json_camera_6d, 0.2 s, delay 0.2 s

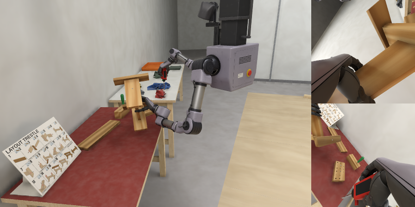R 75 -261 1999, -3 89 46, -100 0 -8, 31, tips -7 19 121, 22 61 123, 5 70 125, -13 77 122, -32 65 110. L -145 13 1587, -99 14 -3, 13 84 -53, 74, tips 14 3 124, 24 -86 126, 5 -86 126, -14 -87 122, -37 -88 109. Base. Camera 801, -6 -94 -34
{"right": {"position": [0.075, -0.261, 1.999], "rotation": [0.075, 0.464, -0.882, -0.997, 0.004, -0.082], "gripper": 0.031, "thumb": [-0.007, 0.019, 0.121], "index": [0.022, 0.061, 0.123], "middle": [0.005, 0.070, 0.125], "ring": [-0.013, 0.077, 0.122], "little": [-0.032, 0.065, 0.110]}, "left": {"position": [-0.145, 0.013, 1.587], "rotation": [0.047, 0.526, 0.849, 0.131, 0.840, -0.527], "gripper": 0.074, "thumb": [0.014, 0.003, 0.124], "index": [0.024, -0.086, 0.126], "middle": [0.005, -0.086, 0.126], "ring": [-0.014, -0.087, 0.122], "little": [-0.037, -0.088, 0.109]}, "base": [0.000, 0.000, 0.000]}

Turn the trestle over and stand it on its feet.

{"right": {"position": [0.074, -0.263, 1.999], "rotation": [0.075, 0.467, -0.881, -0.997, 0.004, -0.083], "gripper": 0.016, "thumb": [0.010, 0.066, 0.105], "index": [0.020, 0.039, 0.112], "middle": [0.005, 0.053, 0.118], "ring": [-0.011, 0.069, 0.121], "little": [-0.029, 0.066, 0.110]}, "left": {"position": [-0.165, 0.004, 1.597], "rotation": [0.014, 0.790, 0.613, 0.174, 0.602, -0.780], "gripper": 0.059, "thumb": [0.017, -0.050, 0.118], "index": [0.023, -0.061, 0.123], "middle": [0.005, -0.074, 0.124], "ring": [-0.014, -0.079, 0.121], "little": [-0.039, -0.086, 0.110]}, "base": [0.000, 0.000, 0.000]}
